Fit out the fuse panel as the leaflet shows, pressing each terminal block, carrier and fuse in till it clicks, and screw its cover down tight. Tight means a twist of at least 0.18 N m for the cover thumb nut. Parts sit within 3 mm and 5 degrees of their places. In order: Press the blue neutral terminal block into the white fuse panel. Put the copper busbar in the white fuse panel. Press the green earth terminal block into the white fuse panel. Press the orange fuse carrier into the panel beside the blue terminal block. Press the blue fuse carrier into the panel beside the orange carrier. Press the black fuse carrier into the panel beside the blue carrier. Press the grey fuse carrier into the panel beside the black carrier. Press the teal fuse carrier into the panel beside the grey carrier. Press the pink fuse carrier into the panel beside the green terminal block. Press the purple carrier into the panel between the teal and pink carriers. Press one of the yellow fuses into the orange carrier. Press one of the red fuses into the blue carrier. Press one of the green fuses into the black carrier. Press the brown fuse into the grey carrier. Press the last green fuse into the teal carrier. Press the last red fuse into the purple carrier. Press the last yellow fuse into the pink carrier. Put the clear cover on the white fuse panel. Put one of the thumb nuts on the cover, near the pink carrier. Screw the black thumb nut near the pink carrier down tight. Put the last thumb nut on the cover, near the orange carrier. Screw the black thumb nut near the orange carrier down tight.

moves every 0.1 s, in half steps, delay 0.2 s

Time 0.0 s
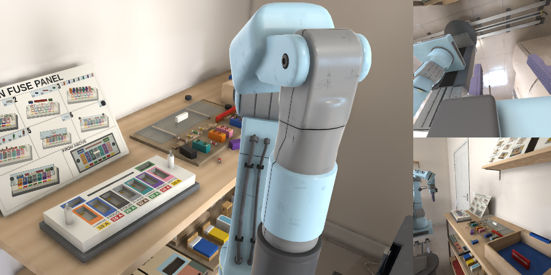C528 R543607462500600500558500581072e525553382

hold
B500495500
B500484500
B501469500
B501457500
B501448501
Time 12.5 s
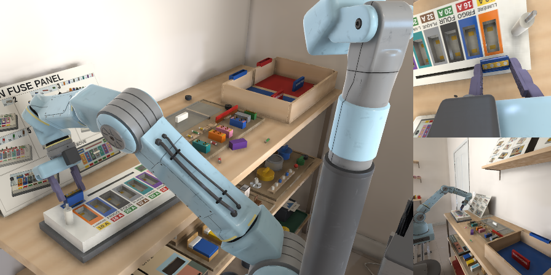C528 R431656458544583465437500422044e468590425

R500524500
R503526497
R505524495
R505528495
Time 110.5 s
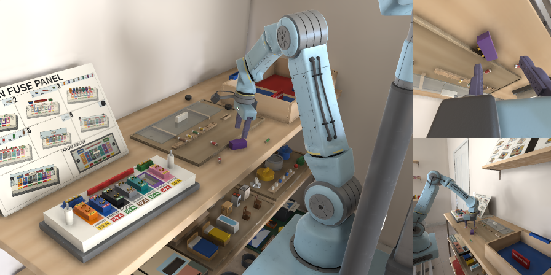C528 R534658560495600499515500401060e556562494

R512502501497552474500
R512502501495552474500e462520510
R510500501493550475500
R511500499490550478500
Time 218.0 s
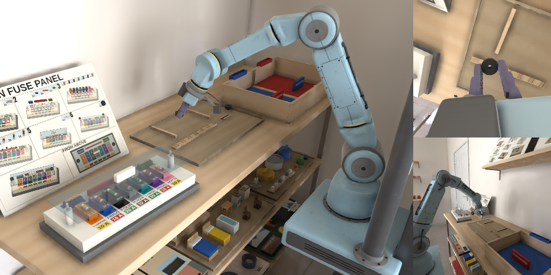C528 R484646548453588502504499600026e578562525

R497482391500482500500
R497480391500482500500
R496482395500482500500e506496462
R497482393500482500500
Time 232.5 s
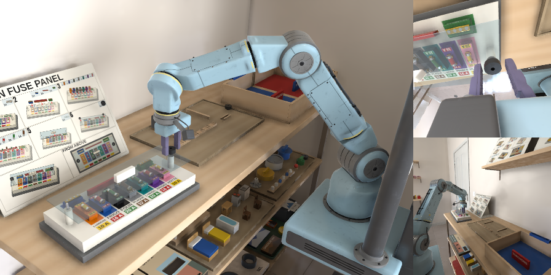C528 R480649496500600499551500586038e559575501

R516500502502394501500e510490525
R515498506502390501500e510490530
R514500508500392500500e509492527
R512502510500396500500
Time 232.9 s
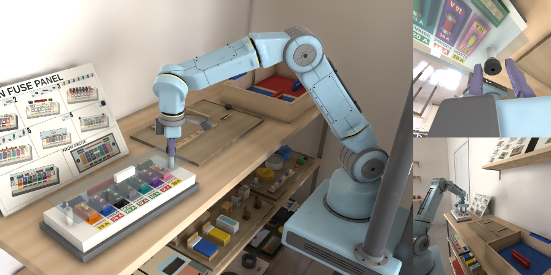C528 R484649496500600500460500592038e561572507

R509500513500394500500
R506498514500394500500
R504500516500398500500
R500500515500398500500
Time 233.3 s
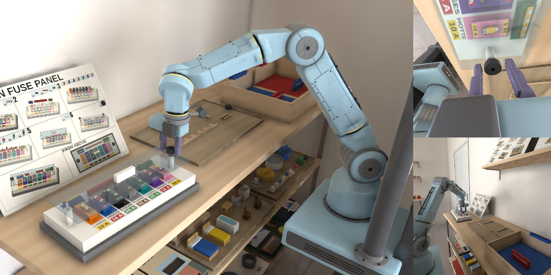C528 R486649499500600500406500533038e562571514

R496500515500396500500
R494500515500396500500
R492500514500398500500
R489502511500396500500
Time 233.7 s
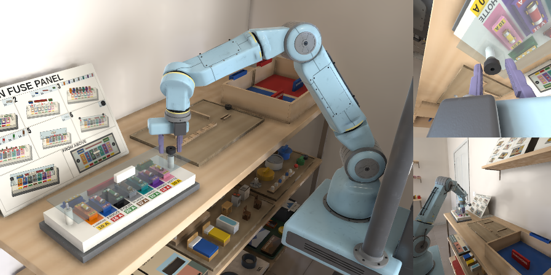C528 R486648502500600500410500457038e562572520

R487500509502396501500
R488500505502408501500
R492500498501448498500
R496500493500484500462
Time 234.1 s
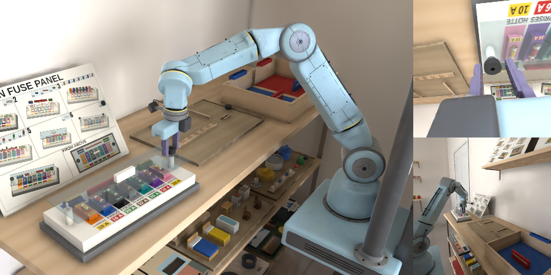C528 R483648504499600501466500406038e559574526

R498500493500498500500
hold
hold
hold
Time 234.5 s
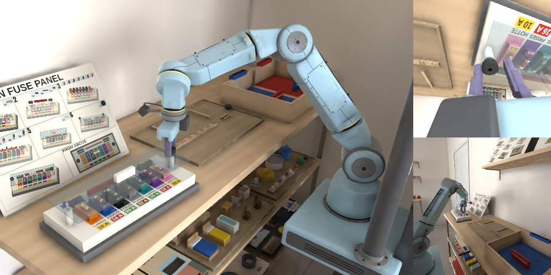C528 R482649503499600501480500402026e558575526

hold
hold
hold
R504500499500544500500
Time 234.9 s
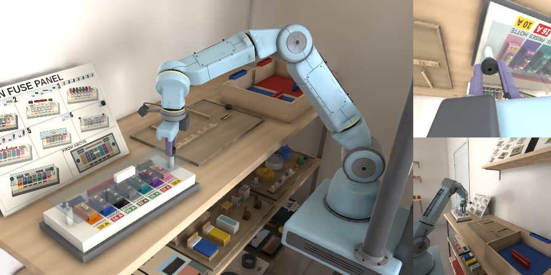C528 R482649503499600500480500402025e558575526

R509500496500588500500
R510500494500604500500
R508500492500606500500
R507500491499604502500
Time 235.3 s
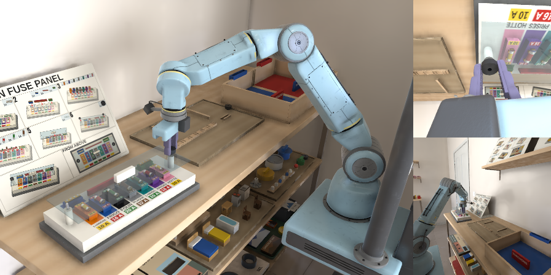C528 R484649503500600501441500419025e560573522

R505500489499606502500
R503500488499604502500
R501500488499602502500
R497500489499606502500e501498465
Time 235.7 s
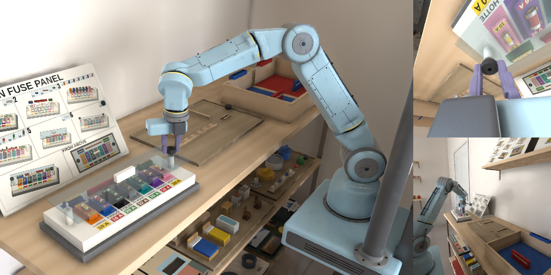C528 R485649500500600501401501486025e561572517

R495500488500606500500
R493500490500608500500
R492500492499606502500
R490500493500608500500
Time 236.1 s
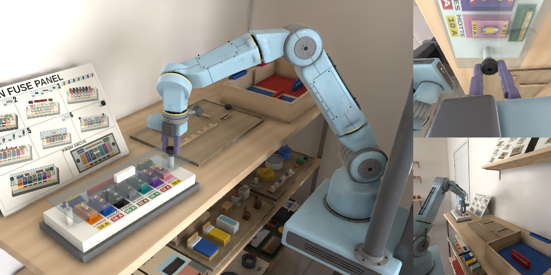C528 R484649498501600500422501562025e561572510

R489500495500608500500
R488500499499608502500
R487500501500612500500
R487500503500614500500
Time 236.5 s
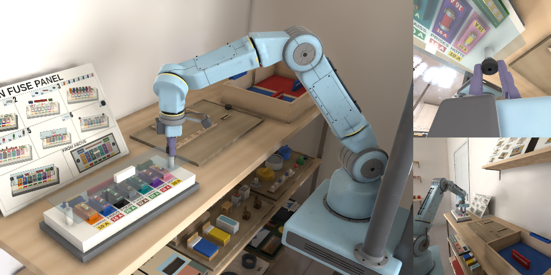C528 R482649497501600500492500600025e560573504

R488500507500612500500
R489502509500614500500
R491502510500614500500e497510468
R492502512500614500500
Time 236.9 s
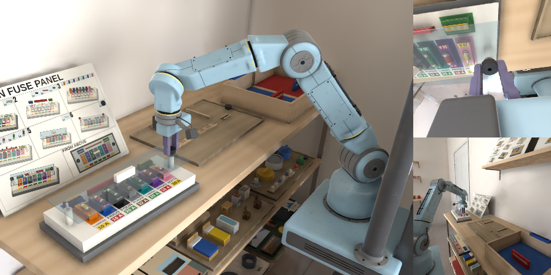C528 R480649498500600500570500571025e559575499

R496502513500614500500
R498502514500614500500
R503502513500614500500
R505502512500614500500
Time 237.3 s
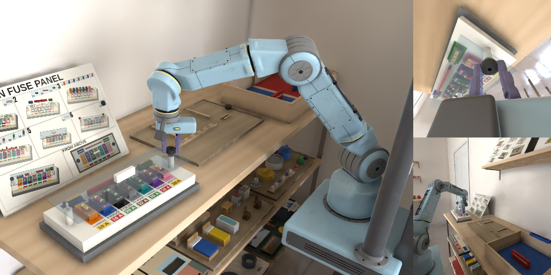C528 R479649500500600500600500492025e558577492

R507502510500614500500
R510502509498614499500
R510502507498614499500e502516457
R511502505498616499500e501520452
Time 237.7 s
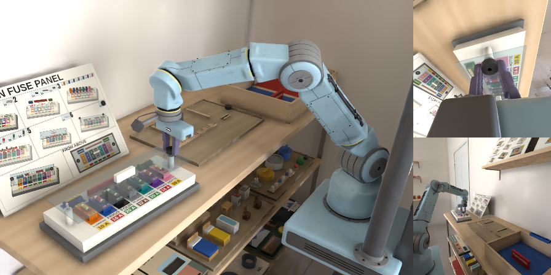C528 R480649502499600500566501425025e559579487

R512504501498614499500e502520457
R513504499498608499500
R509502498498572499500
R502502501500524500500
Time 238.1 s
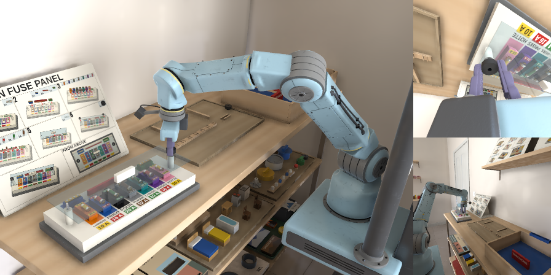C528 R482649503499600501486500401025e559582478

hold
hold
R500502500500500500513
hold
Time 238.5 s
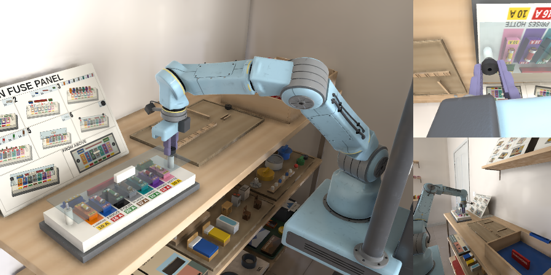C528 R483649503499600501455500411025e559584474

hold
R500502500
hold
R500500500
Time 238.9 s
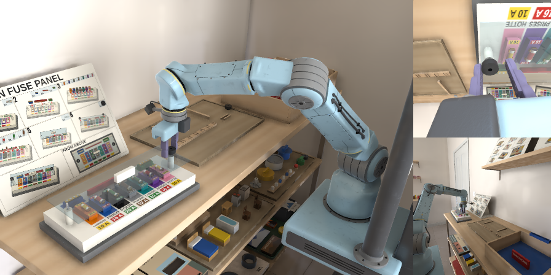C528 R483649503499600501455500411038e559584474

R501500502
R503500505
R500500506500478500500
R492498506500432500500
R484498504500398500500
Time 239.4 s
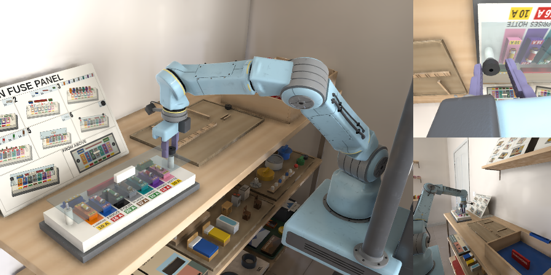C528 R484649504499600501457500410038e559584475

R483498501500388500500
R483500495500386500500
R485500494500388500500
R486500490500386500500
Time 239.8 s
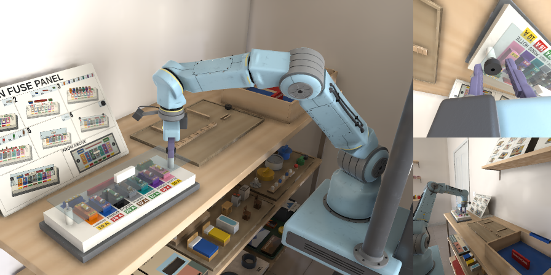C528 R481649504499600500530500405038e558580485

R489498487500386500500
R492500485500386500500
R496500484500386500500
R500500484500388500500
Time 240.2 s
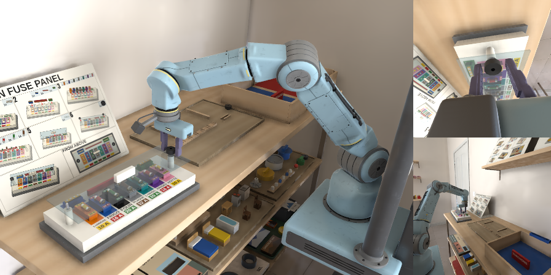C528 R478649501500600500593500463038e557578492

R505500483500388500500
R507500483500386500500
R510498486500386500500
R513500489500388500500
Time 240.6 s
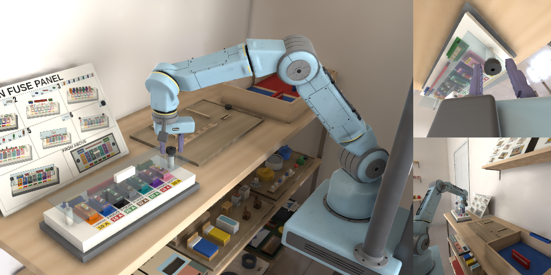C528 R478649498500600500593500536038e557577497

R515500492500386500500
R516500496500386500500
R517500499500388500500
R516500502500390500500e511488520
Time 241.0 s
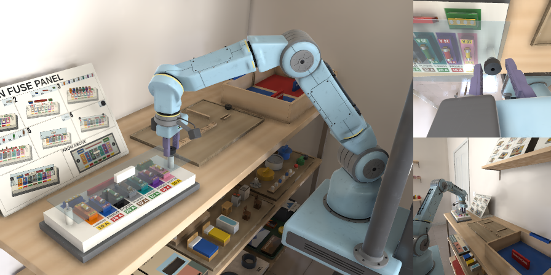C528 R481649496501600500522500598038e559574504

R515500504500392500500
R514500508500394500500
R511500511500394500500
R509500513500392500500
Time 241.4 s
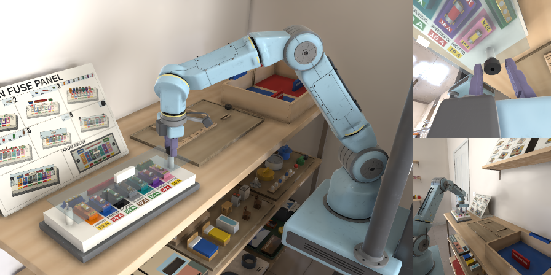C528 R484649496501600500442501581038e561572509

R506500514500392500500
R504500516500398500500
R500500516500398500500
R496500515500398500500
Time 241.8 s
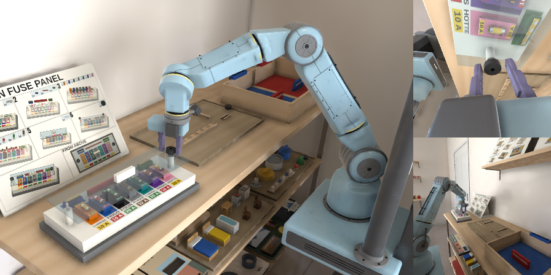C528 R486649499501600500401501512038e562571516

R494500515500398500500
R492500512500398500500
R489502511500398500500
R485500508500396500500
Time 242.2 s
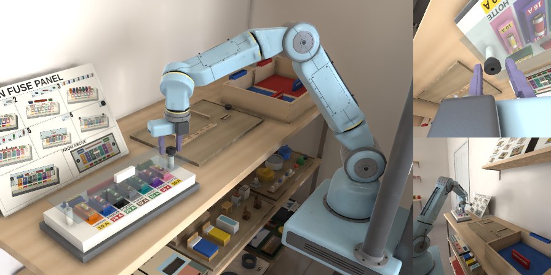C528 R485649503500600501421500439038e561573523

R487500503500412500500
R492500498500452500500
R497500495500486500462
R500500494
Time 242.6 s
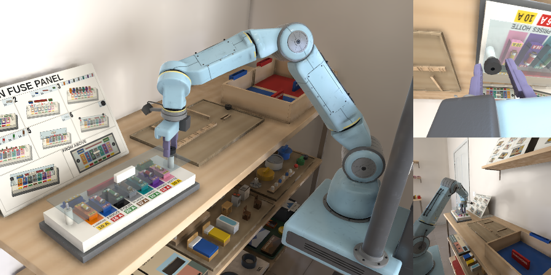C528 R483649504499600500473500404038e559575527

hold
hold
hold
hold
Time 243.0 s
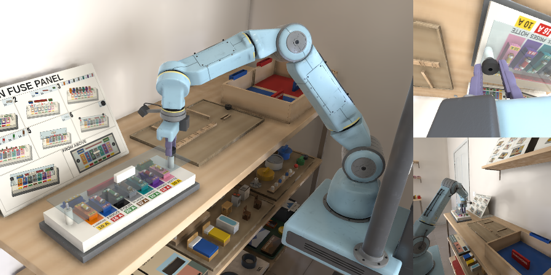C528 R482649503499600500480500402027e558575527

hold
hold
R505500497500544500500
R509500496500588500500
R510502493500604500500
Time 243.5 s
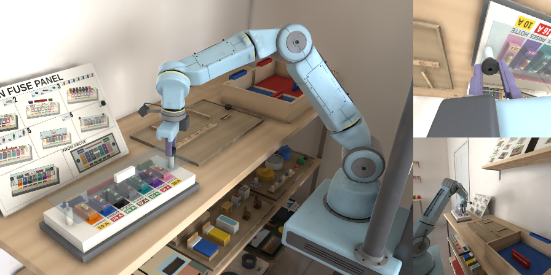C528 R483649503499600500475500403026e559575526

R508502492500604500500
R505502489500602500500
R503502488499602502500
R501502488499606502500e505494466
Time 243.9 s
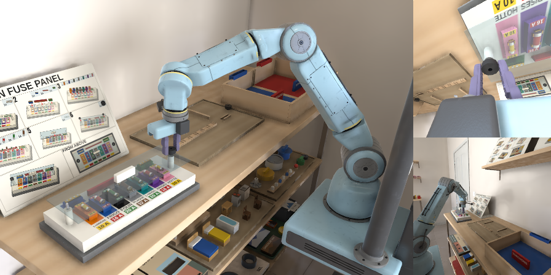C528 R485649502500600501415501448026e561573520

R499502487499606502500e503496466
R497502489499606502500e502500469
R494502490499606502500e500502471
R493500490499608502500
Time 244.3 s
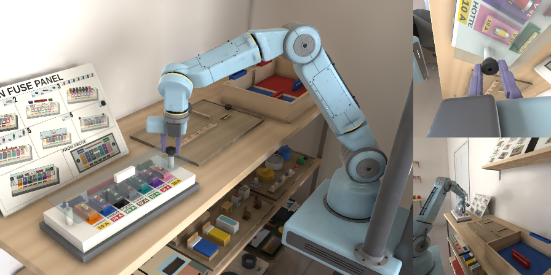C528 R485649500501600501401501516026e561572515

R490500493500606500500
R487500494500608500500
R487502496500610500500
R486502498500610500500
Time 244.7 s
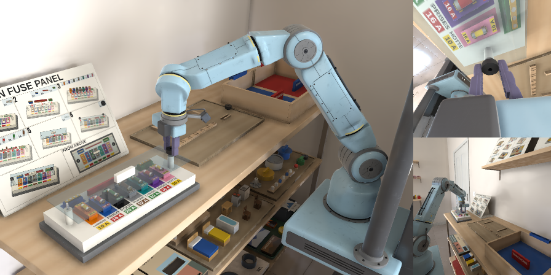C528 R484649497501600500452500588026e561573507

R487502503500612500500
R486502504500612500500
R488502507500612500500
R489502509500612500500
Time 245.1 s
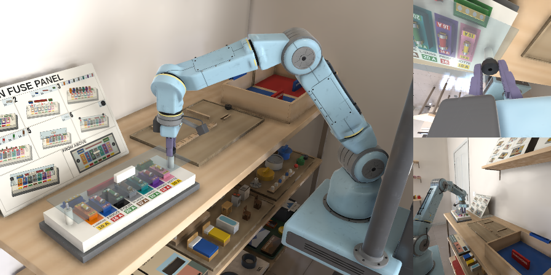C528 R481649497501600500524500597026e559574503

R492502512500614500500
R494502513500616500500e497508468
R498502514500614500500e497508466
R500502515500614500500
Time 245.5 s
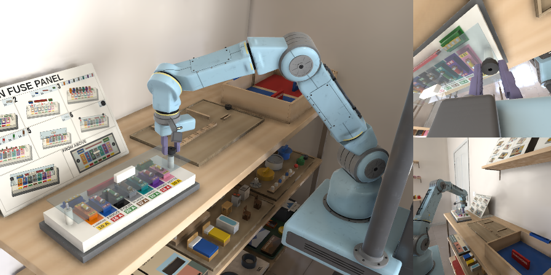C528 R479649499500600500594500535026e558577496

R503502513500614500500
R505502512500614500500
R507502510500612500500
R510502509500616500500
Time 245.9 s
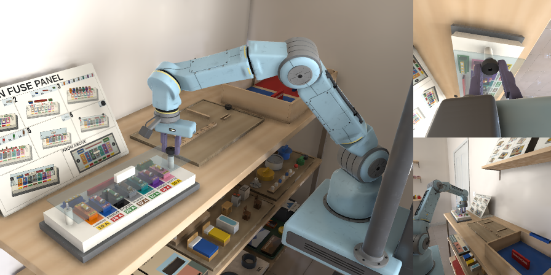C528 R479649501500600500587500450026e558578489

R513502506498614499500
R513504504498614499500
R513504499499614498500e501522452
R513504497499608498500e499526450
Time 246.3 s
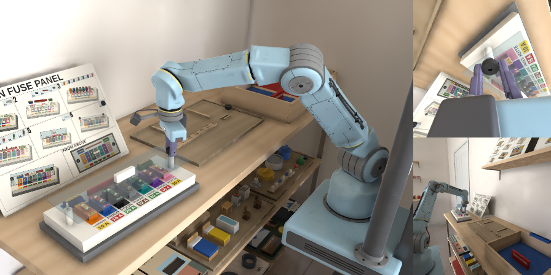C528 R481649503499600500518500402026e559580481

R507504498500570500500
R502502499500528500500
hold
hold
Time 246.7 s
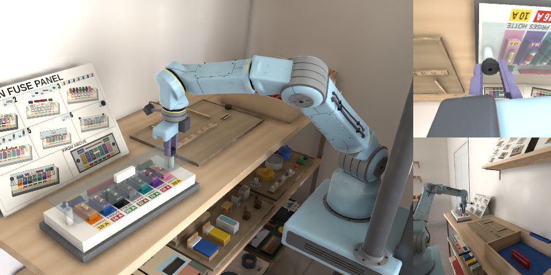C528 R483649503499600501455500411026e559584474

R500502500500498500512
hold
hold
hold
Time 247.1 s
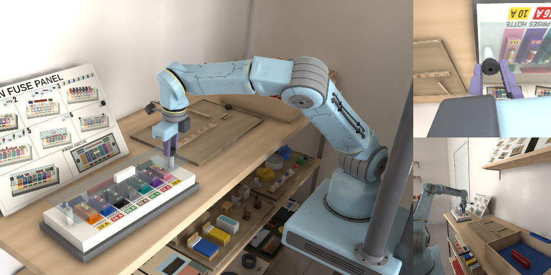C528 R483649503499600501455500411037e559584474

R500502500
R501502504
R500500506500478500500
R493500509500434500500
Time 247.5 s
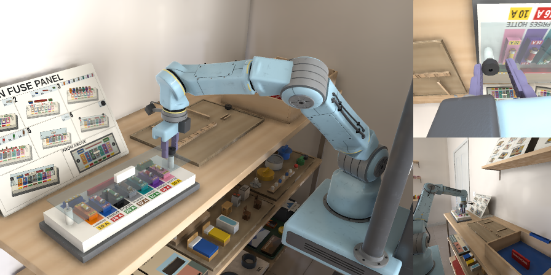C528 R483649503499600501456500410038e559584474

R486500504500402500500
R483498501500390500500
R483498495500386500500
R483498493500386500500
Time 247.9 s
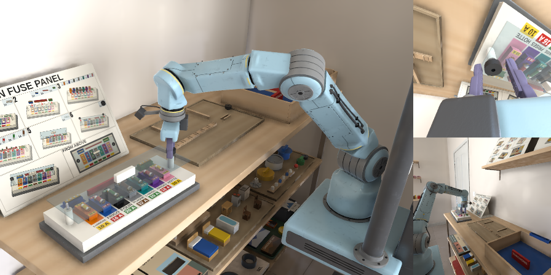C528 R482650504500600500508500400038e559581480

R486500490499388502500
R491500487499388502500
R494500486500390500500
R494500484500388500500
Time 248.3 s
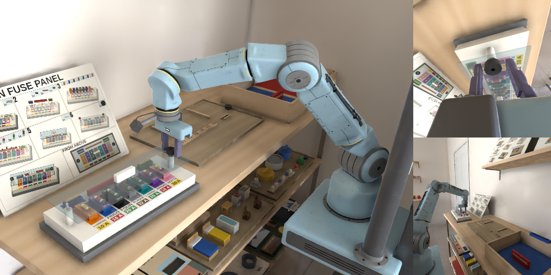C528 R478649502499600499587500450038e557578491

R499500483500386500500
R502500484502390501500
R506500485502388501500
R510500486500386500500
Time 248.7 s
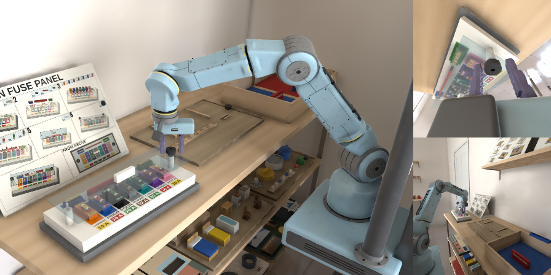C528 R478649499500600499595500533038e557577496

R511500489500388500500
R515500492500388500500
R516498494500386500500
R517498499500388500500
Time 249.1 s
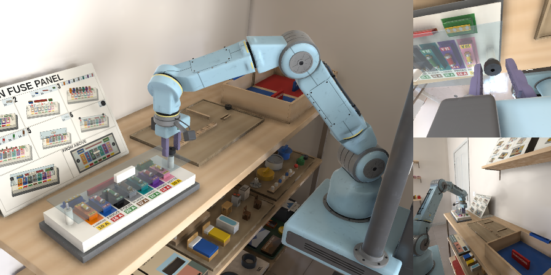C528 R480649496500600499537500593038e559575502

R516502500502390501500
R515500504502392501500
R514500508500390500500e511492522
R511500511500392500500
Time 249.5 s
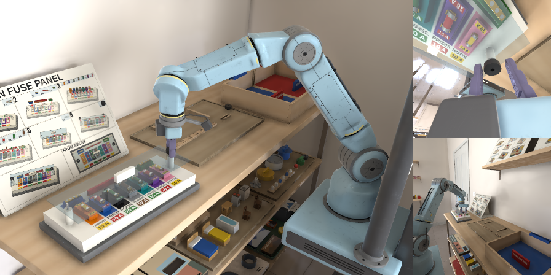C528 R484649496501600500455500589038e561572508

R509500511500394500500
R508500515500392500500
R506500516500394500500
R500500515500396500500
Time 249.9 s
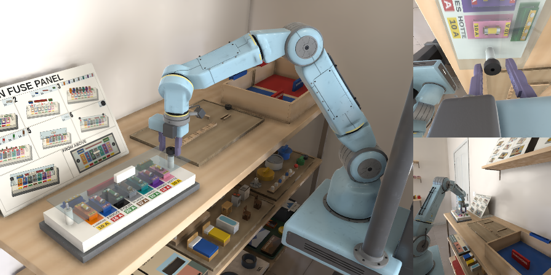C528 R486649499500600500404500527038e562571514

R496500515500398500500
R494500515500400500500
R492500514500398500500
R490500512500398500500
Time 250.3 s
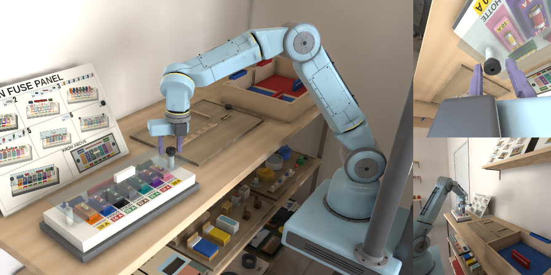C528 R486649502500600500413500451038e561572521

R487500509500398500500
R489500503500422500500
R493502496500464500500
R498500493500490500462
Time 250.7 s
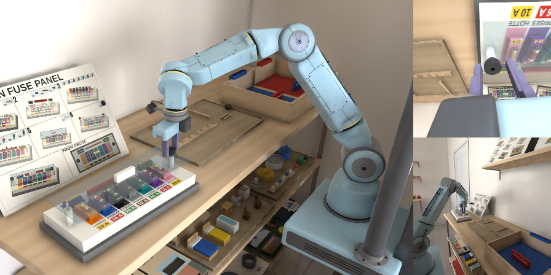C528 R483649504499600500465500406038e559575526

hold
hold
hold
hold
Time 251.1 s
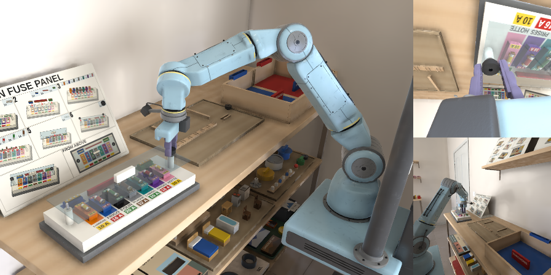C528 R483649503499600500470500405027e559575526

hold
hold
hold
R503500497500544500500
R508500494500588500500
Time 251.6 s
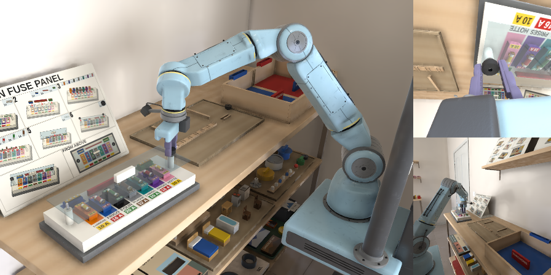C528 R483649503499600500470500405027e559575526

R508500492500602500500
R507500491500604500500
R505500489500604500500
R503500490500600500500
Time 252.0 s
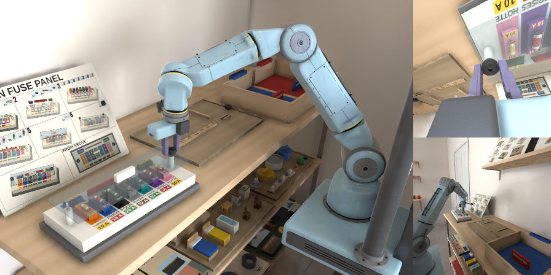C528 R485649502500600501414500449026e560573521

R499500487500604500500
R497500489500606500500
R495500488500606500500
R493500490499608502500e500500465
